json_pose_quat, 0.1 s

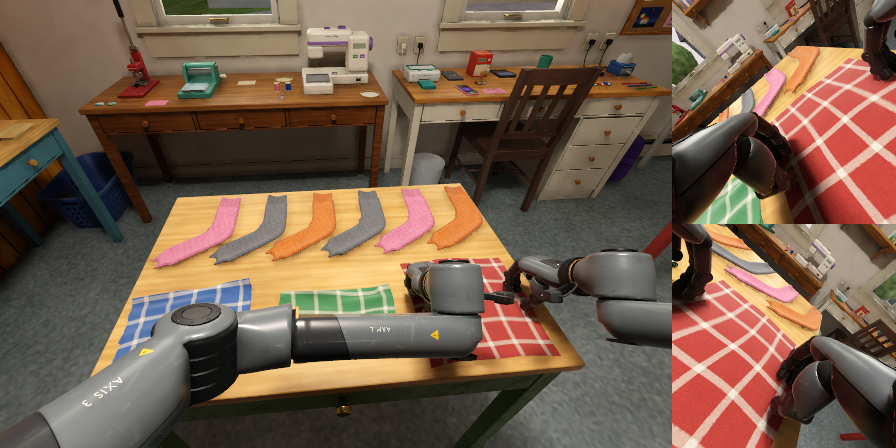R 498 -433 131, 1 -1 -100, 100 6 0, 25, tips 16 26 123, 25 68 125, 6 68 124, -13 40 66. L 502 -227 132, 1 -1 -100, -100 5 -1, 24, tips 17 -27 123, 25 -67 125, 6 -67 124, -13 -40 67. Base. Head -5 41. Camera 131 -6 688, 75 -7 -66, -9 -100 0
{"right": {"position": [0.498, -0.433, 0.131], "rotation": [0.004, 0.685, 0.729, 0.000], "gripper": 0.025, "thumb": [0.016, 0.026, 0.123], "index": [0.025, 0.068, 0.125], "middle": [0.006, 0.068, 0.124], "ring": [-0.013, 0.040, 0.066]}, "left": {"position": [0.502, -0.227, 0.132], "rotation": [0.001, -0.690, 0.724, -0.008], "gripper": 0.024, "thumb": [0.017, -0.027, 0.123], "index": [0.025, -0.067, 0.125], "middle": [0.006, -0.067, 0.124], "ring": [-0.013, -0.040, 0.067]}, "base": [0.000, 0.000, 0.000], "head": [-0.089, 0.721]}

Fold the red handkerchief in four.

{"right": {"position": [0.498, -0.434, 0.126], "rotation": [0.002, 0.685, 0.729, -0.001], "gripper": 0.016, "thumb": [0.017, 0.031, 0.123], "index": [0.025, 0.063, 0.125], "middle": [0.006, 0.064, 0.124]}, "left": {"position": [0.503, -0.227, 0.127], "rotation": [0.003, -0.690, 0.724, -0.006], "gripper": 0.015, "thumb": [0.017, -0.031, 0.123], "index": [0.024, -0.061, 0.125], "middle": [0.006, -0.062, 0.124]}}
